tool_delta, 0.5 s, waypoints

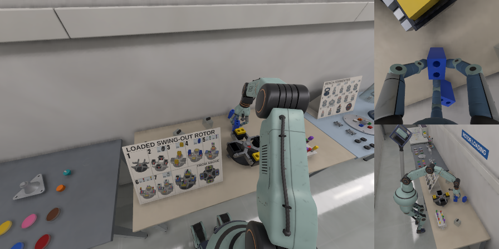R 344 613 599, 0 100 0, -70 0 72, 40, tips 0 -28 147, 24 14 147, -24 14 146. Base. Camera 683, 0 73 69, 100 0 0

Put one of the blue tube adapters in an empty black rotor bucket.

R500500490500500498483t500505498i494496498m505497498 B500500500
